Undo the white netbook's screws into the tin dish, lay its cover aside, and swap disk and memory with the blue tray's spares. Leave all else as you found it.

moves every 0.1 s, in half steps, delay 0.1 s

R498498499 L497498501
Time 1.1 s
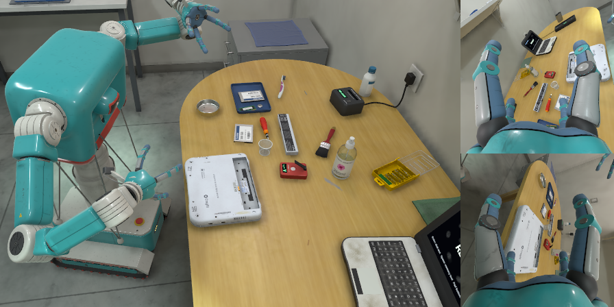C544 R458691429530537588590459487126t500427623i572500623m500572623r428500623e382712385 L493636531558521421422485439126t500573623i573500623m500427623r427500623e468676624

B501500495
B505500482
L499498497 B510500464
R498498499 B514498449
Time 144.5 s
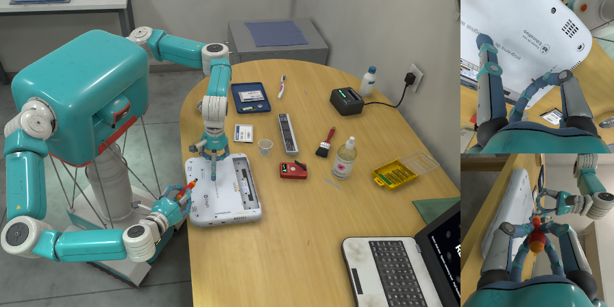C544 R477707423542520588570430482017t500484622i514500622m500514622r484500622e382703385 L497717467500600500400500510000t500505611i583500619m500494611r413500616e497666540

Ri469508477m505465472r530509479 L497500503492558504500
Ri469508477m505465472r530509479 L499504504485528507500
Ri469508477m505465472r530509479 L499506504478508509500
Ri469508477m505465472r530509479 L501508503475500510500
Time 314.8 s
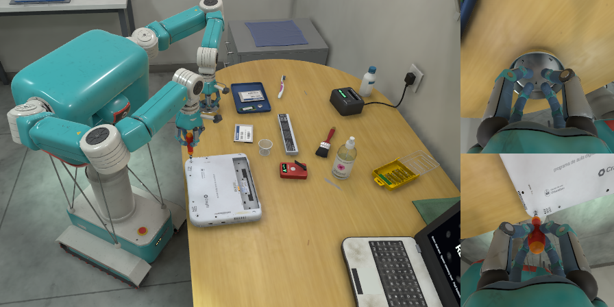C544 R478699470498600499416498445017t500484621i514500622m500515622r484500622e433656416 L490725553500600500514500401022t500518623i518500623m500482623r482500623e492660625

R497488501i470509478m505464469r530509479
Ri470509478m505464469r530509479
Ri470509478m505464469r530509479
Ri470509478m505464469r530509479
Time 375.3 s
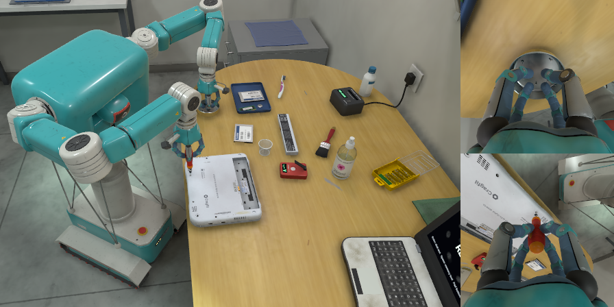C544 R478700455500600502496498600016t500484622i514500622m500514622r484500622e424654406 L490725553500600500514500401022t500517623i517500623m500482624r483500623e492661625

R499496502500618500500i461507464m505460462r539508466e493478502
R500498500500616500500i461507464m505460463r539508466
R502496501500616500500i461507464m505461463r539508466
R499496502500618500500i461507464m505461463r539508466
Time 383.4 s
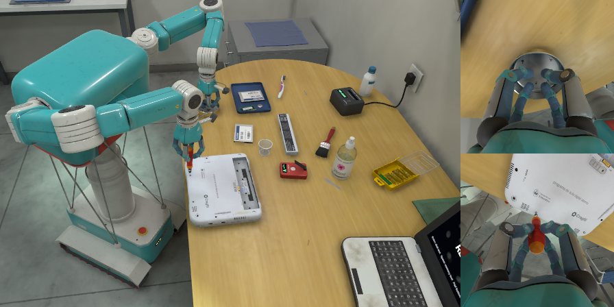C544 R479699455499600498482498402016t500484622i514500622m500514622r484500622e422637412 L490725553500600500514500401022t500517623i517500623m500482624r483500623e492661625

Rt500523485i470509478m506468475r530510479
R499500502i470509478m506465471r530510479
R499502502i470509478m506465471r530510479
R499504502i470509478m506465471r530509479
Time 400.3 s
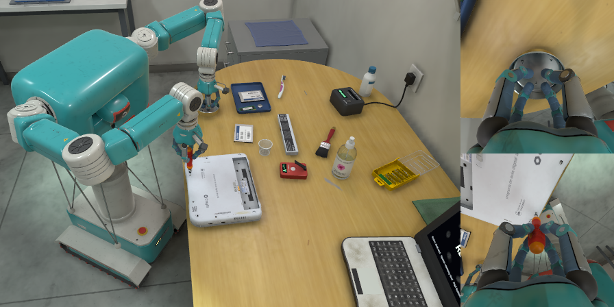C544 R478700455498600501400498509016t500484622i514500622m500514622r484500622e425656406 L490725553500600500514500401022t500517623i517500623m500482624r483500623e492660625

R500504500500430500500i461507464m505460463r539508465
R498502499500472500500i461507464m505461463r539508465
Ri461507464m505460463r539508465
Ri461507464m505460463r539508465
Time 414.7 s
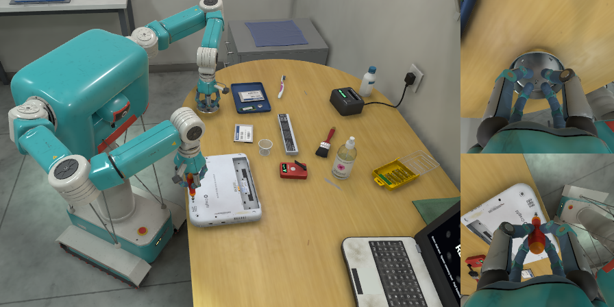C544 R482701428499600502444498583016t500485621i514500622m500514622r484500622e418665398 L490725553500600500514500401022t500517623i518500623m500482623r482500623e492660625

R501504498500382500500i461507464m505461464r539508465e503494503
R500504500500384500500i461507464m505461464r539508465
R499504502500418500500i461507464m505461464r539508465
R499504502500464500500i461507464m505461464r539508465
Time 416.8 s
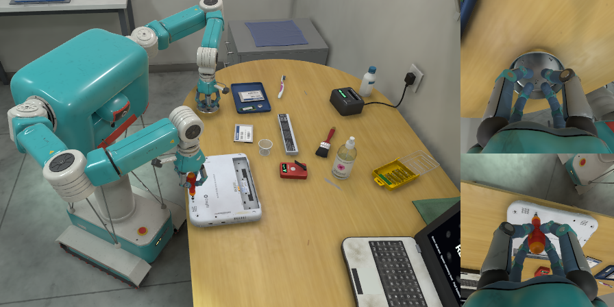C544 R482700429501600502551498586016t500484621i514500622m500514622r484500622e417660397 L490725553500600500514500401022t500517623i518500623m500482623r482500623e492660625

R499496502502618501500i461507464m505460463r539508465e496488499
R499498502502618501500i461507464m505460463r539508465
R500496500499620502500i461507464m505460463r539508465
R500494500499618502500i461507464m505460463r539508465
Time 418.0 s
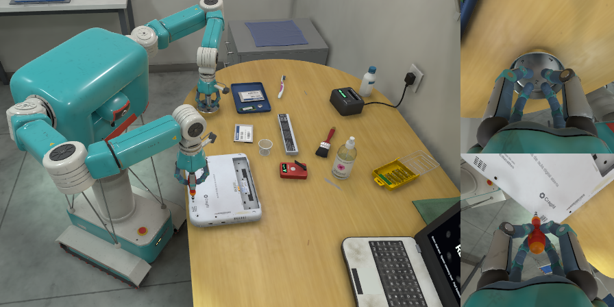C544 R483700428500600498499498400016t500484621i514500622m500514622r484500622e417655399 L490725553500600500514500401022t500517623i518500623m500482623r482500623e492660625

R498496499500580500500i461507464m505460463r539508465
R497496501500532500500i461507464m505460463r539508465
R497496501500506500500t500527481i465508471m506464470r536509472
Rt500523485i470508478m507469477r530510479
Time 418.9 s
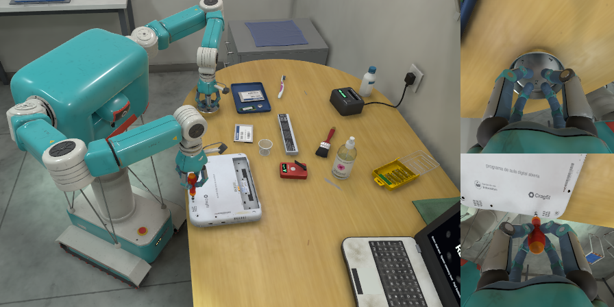C544 R483700428499600498454498411017t500484622i514500622m500514622r484500622e417653399 L490725553500600500514500401022t500517623i518500623m500482623r482500623e492660625

R497504501500462500500t500525484i468508476m506464470r532509477
R497504501500416500500t500527480i465507471m505461464r535508472
R499504502500388500500t500530477i462507466m505459459r538508467
R499504502500380500500t500531476i461506464m505459459r540507465
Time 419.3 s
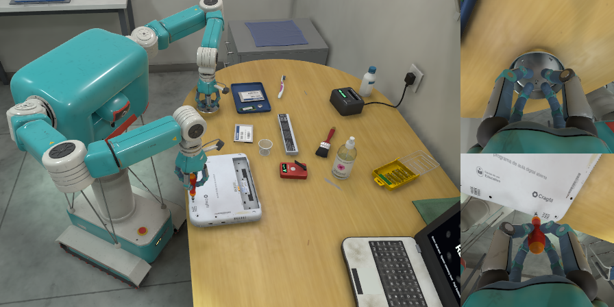C544 R483701428500600498481498402017t500484622i514500622m500514622r484500622e417654399 L490725553500600500514500401022t500517623i518500623m500482623r482500623e492660625

R497504501500382500500i461506464m505460463r539507465e499506497
R497504503500380500500i461506464m505461465r539507465
R497504503498378499500i461506464m505461464r539507465
R497504501498378499500i461506464m505460463r539507465
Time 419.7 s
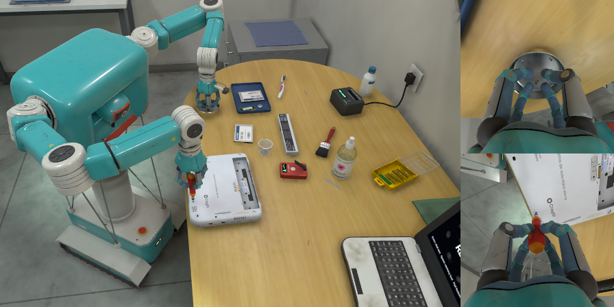C544 R483701428501600498563498422016t500484622i514500622m500514622r484500622e417656398 L490725553500600500514500401022t500517623i518500623m500482623r482500623e492660625

R496504500500380500500i461506464m505460463r539507466
R496504500500380500500t500530476i461506464m505460463r539507465e496508494
R496504500500380500500i461507464m505461464r539507466
R496504500499380502500i461507464m505461464r539508466
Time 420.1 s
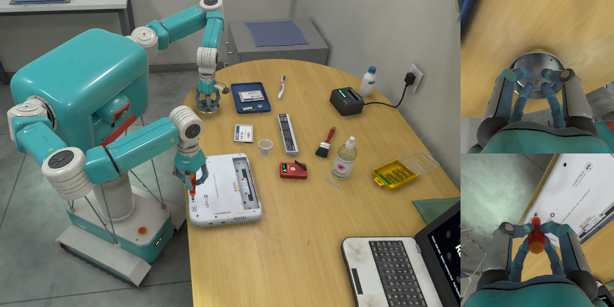C544 R482701429503600500600497499016t500484621i514500622m500514622r484500622e416658397 L490725553500600500514500401022t500517623i518500623m500482623r482500623e492660625

R496504499498380499500i461507464m505461463r539508465
R496504499498380499500i461507464m505460463r539508465e497510497
R496504499500380500500i461507464m505461463r539508465
R496504499500382500500i461507464m505461464r539508465
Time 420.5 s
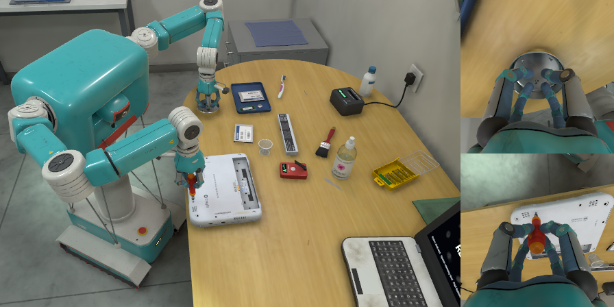C544 R482701429502600502565497576016t500484621i514500622m500514622r484500622e416660397 L490725553500600500514500401022t500517623i518500623m500482623r482500623e492660625

R496504499498382499500i461507464m505460463r539508465
R499504497498380499500i461507464m505460464r539508466e504506501
R499504497499378502500i461507464m505461464r539508466
R499504497499380502500i461507464m505461464r539508465
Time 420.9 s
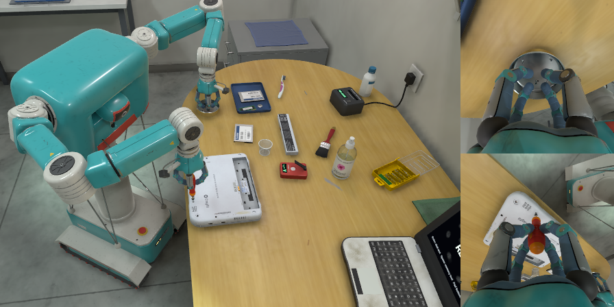C544 R482701428501600502485498599016t500485621i514500622m500514622r484500622e417661397 L490725553500600500514500401022t500517623i518500623m500482623r482500623e492660625

R498504499500380500500i461507464m505460464r539508466e505502504
R498504499500380500500i461507464m505460463r539508465
R498504499499380497500i461507464m505460463r539508466
R501504498500384500500t500528480i464508469m506463469r537509471
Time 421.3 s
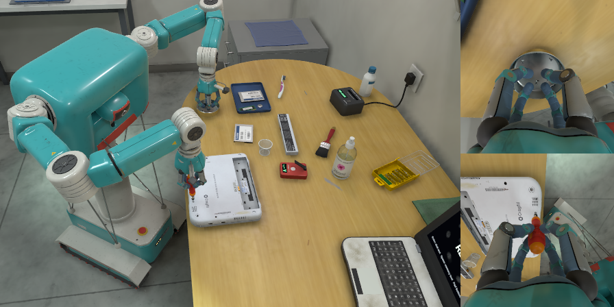C544 R482701428498600502414497551016t500485621i514500622m500514622r484500622e418662398 L490725553500600500514500401022t500517623i518500623m500482623r482500623e492659625

R500504500500418500500t500530477i461507464m505461464r539508466
R499504502500466500500i461507464m505460462r539508466
Ri461507464m505460462r539508466
Ri461507464m505461464r539508466
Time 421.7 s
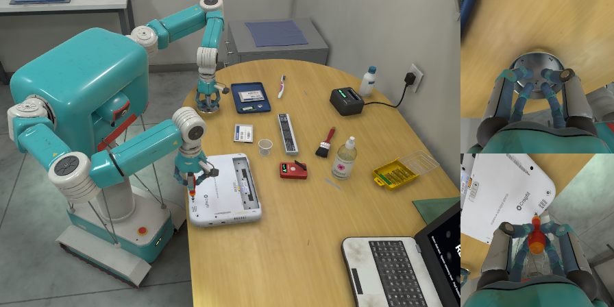C544 R482701428498600500400498496016t500485621i514500622m500514622r484500622e418663398 L490725553500600500514500401022t500517623i518500623m500482623r482500623e492660625

Ri461507464m505461464r539508465
R498500499i461507464m505461464r539508466
R498496499500502500500i461507464m505460463r539508466
R497494501500538500500i461507464m505460463r539508466
R497494501500584500500i461507464m505460463r539508466e498490499
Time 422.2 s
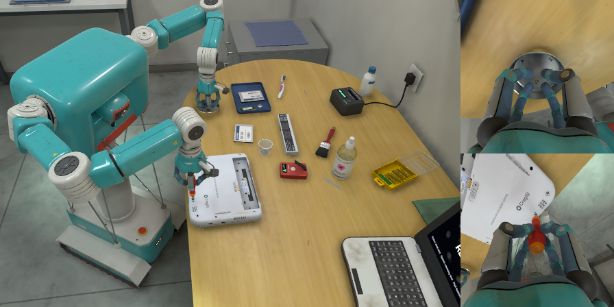C544 R482700428498600500400498500016t500484621i514500622m500514622r484500622e418663398 L490725553500600500514500401022t500517623i518500623m500482623r482500623e492660625

R497494501499612502500t500527481i465508471m506464470r536509472
R497494503499618502500t500525483i467508474m506466473r533509475
R497498503500616500500t500528480i464508469m505461465r537509470
R497496501500618500500t500530477i461507464m504458457r539508466e495492496
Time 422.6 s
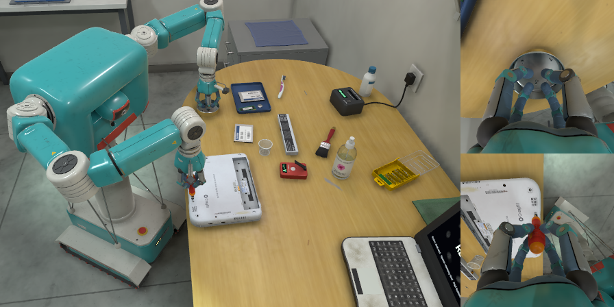C544 R482700428498600502430498572017t500484621i514500622m500515622r484500622e418661398 L490725553500600500514500401022t500517623i518500623m500482623r482500623e492659625

R497496501500620500500i461507464m504458458r539508466
R499496504500618500500i461507464m505460463r539508466
R499496504500618500500i461507464m505461465r539508466
R499498502500618500500i461507464m505461464r539508466e498490499
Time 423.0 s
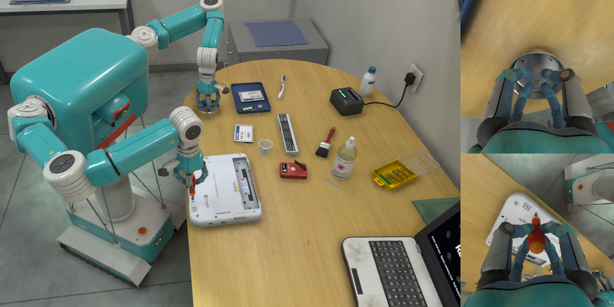C544 R481700428501600502510498599016t500484621i514500622m500514622r484500622e417660397 L490725553500600500514500401022t500517623i518500623m500482623r482500623e492660625

R501498503502618501500i461507464m505460462r539508466
R501496503502618501500i461507464m505460462r539508466
R500494500499618502500i461507464m505460463r539508466
R500496500499618502500i461507464m505460463r539508466e499490502
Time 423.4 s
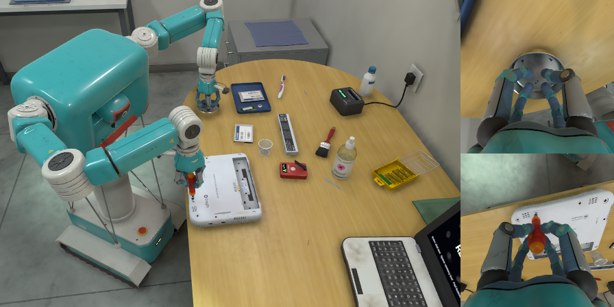C544 R482700429502600501583498556016t500484621i514500622m500514622r484500622e416659397 L490725553500600500514500401022t500517623i518500623m500482623r482500623e492660625

R502498501500618500500i461507464m505460463r539508466
R502498501500618500500i461507464m505460463r539508466
R500496500500618500500i461507464m505460463r539508466e500488504
R500496500500618500500i461507464m505460463r539508466
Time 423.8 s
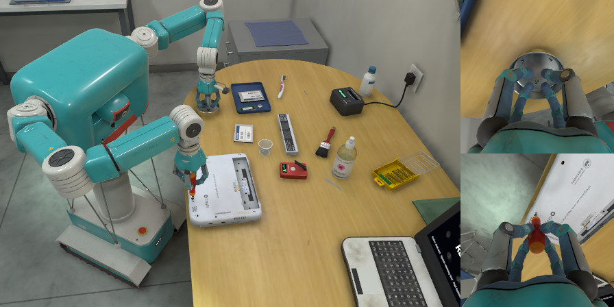C544 R482700428502600499596498473016t500484621i514500622m500514622r484500622e417657398 L490725553500600500514500401022t500517623i518500623m500482623r482500623e492660625

R498496499500618500500i461507464m505460463r539508466
R498498499500618500500i461507464m505460463r539508466
R499498497500618500500i461507464m505460462r539508465e502486505
R499496497500618500500i461507464m505460462r539508465
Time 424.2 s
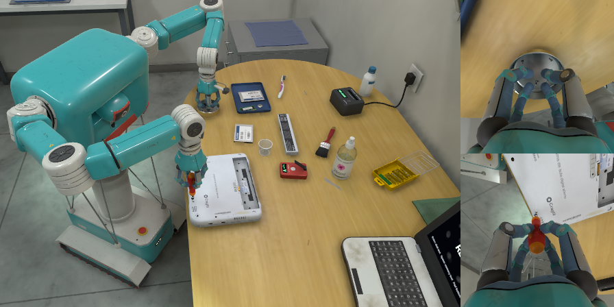C544 R483700428501600498541498409016t500484621i514500622m500514622r484500622e417655398 L490725553500600500514500401022t500517623i518500623m500482623r482500623e492660625

R498496499500618500500i461507464m505460463r539508466
R498498499502616501500i461507464m505460463r539508466
R498498499500578500500i461507464m505460463r539508466
R498496499500534500500i461507464m505460462r539508465
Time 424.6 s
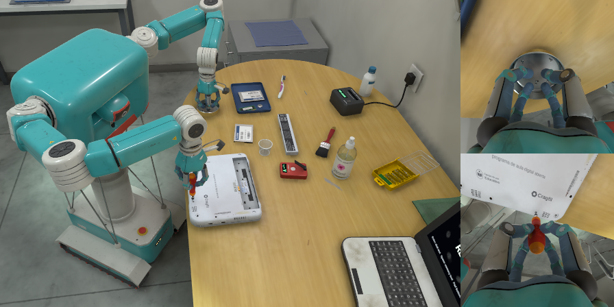C544 R483700427499600498460498408016t500484621i514500622m500514622r484500622e417653399 L490725553500600500514500401022t500517623i518500623m500482623r482500623e492660625

Rt500526481i465508471m506463469r536509472
Rt500523485i470508478m507469477r530510480
Ri470508478m507467475r530510480
R499498502i470508478m506465471r530510479
R499500502i470508478m506465471r530510479
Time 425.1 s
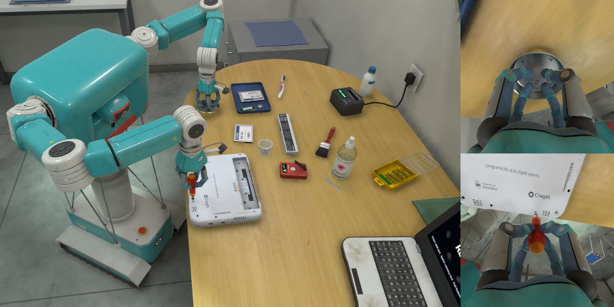C544 R482700427499600498454498411017t500484622i514500622m500515622r483500622e417653399 L490725553500600500514500401022t500517623i518500623m500482623r482500623e492660625

R499504502i470508478m506465471r530510479
R499506502500498500500i470508478m506465471r530510479
R499504502500462500500t500525484i468508476m506463469r532509477
R499506502500414500500t500527481i465507471m505461464r535509473e501508498
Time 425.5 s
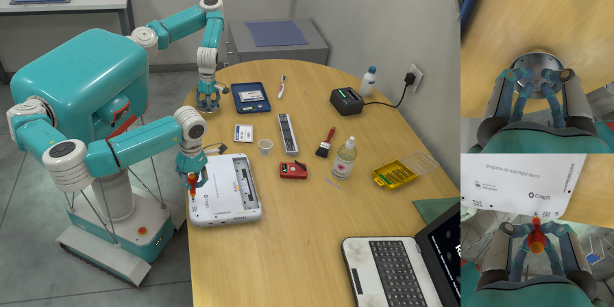C544 R483700428499600498454498411017t500484622i514500622m500514622r483500622e417653399 L490725553500600500514500401022t500517623i518500623m500482623r482500623e492660625

R499506502500386500500t500529478i462507466m505459459r538508468
R499504502498380499500t500531476i461506464m505459459r540507465
R497504503500380500500i461506464m505460462r539507465
R497504503500382500500i461506464m505461464r539507465e497506497
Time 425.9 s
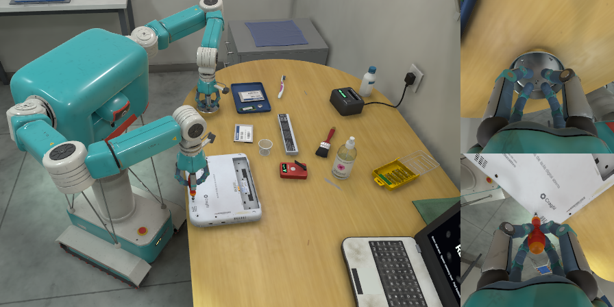C544 R483700428501600498525498403016t500484622i514500622m500514622r484500622e417655399 L490725553500600500514500401022t500517623i518500623m500482623r482500623e492660625

R497504501500380500500i461506464m505461464r539507465
R497504501500380500500i461506464m505460463r539507466
R497504501500380500500i461507464m505460463r539507466
R495504502498380499500t500530476i461507464m505460463r539508466
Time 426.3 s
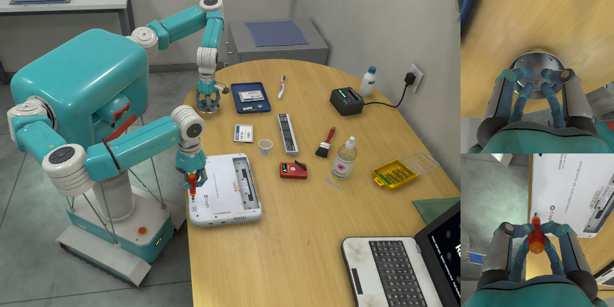C544 R483700429502600499590498456016t500484622i514500622m500514622r484500622e417657398 L490725553500600500514500401022t500517623i518500623m500482623r482500623e492660625

R496504500498378499500i461507464m505460463r539508466e499506497
R496504500500380500500i461507464m505461464r539508466
R496504500500382500500i461507464m505461463r539508465
R496504499500380500500i461507464m505460463r539508465
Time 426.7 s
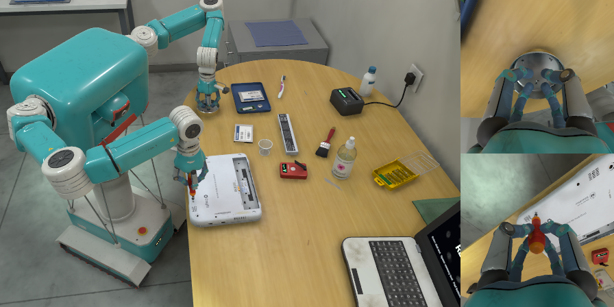C544 R482700429503600501591497541016t500484621i514500622m500514622r484500622e416658397 L490725553500600500514500401022t500517623i518500623m500482623r482500623e492659625

R496504499500378500500i461507464m505460463r539508465
R496504499500378500500i461507464m505461464r539508466e504506501
R496504499500380500500i461507464m505461464r539508466
R498504499500380500500i461507464m505460463r539508465
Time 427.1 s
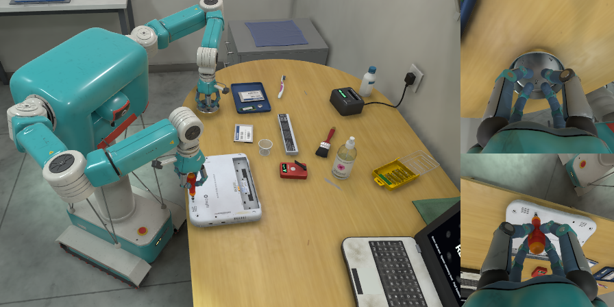C544 R482700429501600502527497596016t500485621i514500622m500514622r484500622e417660397 L490725553500600500514500401022t500517623i518500623m500482623r482500623e492659625

R498504499498380499500i461507464m505460463r539508466
R499504497498380499500i461507464m505460463r539508466
R499504497500380500500t500530477i461507464m505461464r539508466
R499504497500380500500i461507464m505461464r539508466e504504501
